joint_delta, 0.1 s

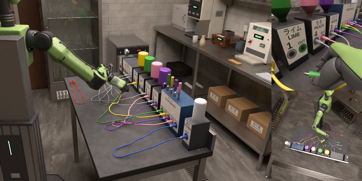R joints -9 51 94 -95 149, 358 -606 59, 38 -43 -82, -70 -71 5, 4, tips 16 34 124, 16 60 125, 7 45 63, -10 43 56. Torso joints 779. Base. Camera -1319 -586 845, 90 -5 -42, -4 -100 4

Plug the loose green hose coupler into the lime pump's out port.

R512509492472536496t501509497i501490497m500499500r500500500 B500500500
